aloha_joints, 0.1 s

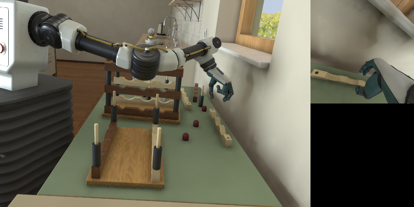R joints 31 73 62 -143 80 -125, 436 -711 149, 7 3 -100, 14 -99 -3, 38, tips 15 20 125, 23 74 126, 7 74 125, -9 40 66, -22 39 59. Torso joints 248. Base. Camera -645 -891 455, 86 39 -32, 43 -90 7
[0.539, 1.273, 1.090, -2.496, 1.390, -2.173, 0.40, 0.015, 0.020, 0.125, 0.023, 0.074, 0.126, 0.007, 0.074, 0.125, -0.009, 0.040, 0.066, -0.022, 0.039, 0.059, 0.248, 0.000, 0.000, 0.000]

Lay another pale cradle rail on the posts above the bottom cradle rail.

[0.482, 1.254, 1.011, -2.448, 1.228, -2.338, 0.40, 0.015, 0.020, 0.125, 0.023, 0.074, 0.126, 0.007, 0.074, 0.125, -0.009, 0.041, 0.066, -0.021, 0.039, 0.059, 0.248, 0.000, 0.000, 0.000]
